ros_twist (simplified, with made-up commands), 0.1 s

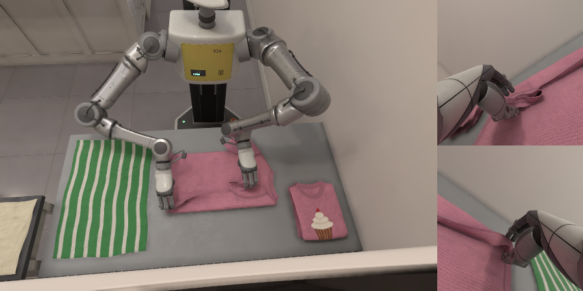R 679 -170 835, 42 2 -91, 91 3 42, 36, tips 14 25 134, 25 77 135, 6 77 135, -11 77 131. L 604 153 841, 50 9 -86, -85 -15 -51, 35, tips 14 -25 134, 25 -77 136, 6 -77 135, -11 -77 131. Base. Camera 924 -6 1844, -44 4 -89, 4 100 3

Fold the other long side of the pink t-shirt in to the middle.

right_twist: {linear: {x: -0.008, y: 0.002, z: -0.003}, angular: {x: -0.06, y: 0.06, z: 0.00}}
right_gripper: {position: 0.036}
right_thumb: {thumb_x: 0.000, thumb_y: 0.000, thumb_z: 0.000}
right_index: {index_x: 0.000, index_y: 0.000, index_z: 0.000}
right_middle: {middle_x: 0.000, middle_y: 0.000, middle_z: 0.000}
right_ring: {ring_x: 0.000, ring_y: 0.000, ring_z: 0.000}
left_twist: {linear: {x: 0.000, y: 0.000, z: 0.000}, angular: {x: -0.03, y: 0.15, z: 0.00}}
left_gripper: {position: 0.036}
left_thumb: {thumb_x: 0.000, thumb_y: 0.000, thumb_z: 0.000}
left_index: {index_x: 0.000, index_y: 0.000, index_z: 0.000}
left_middle: {middle_x: 0.000, middle_y: 0.000, middle_z: 0.000}
left_ring: {ring_x: 0.000, ring_y: 0.000, ring_z: 0.000}
cmd_vel: {linear: {x: 0.000, y: 0.000}, angular: {z: 0.00}}
